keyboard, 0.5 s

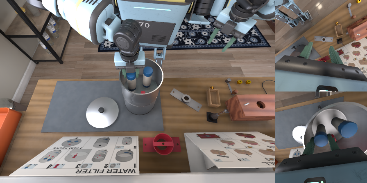R -28 472 322, 0 100 0, 100 0 6, 43. L 340 384 418, 0 100 0, 70 0 -71, 56. Base. Camera 750, 0 89 45, 100 0 0

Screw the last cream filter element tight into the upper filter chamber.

R> s1 e41 x10
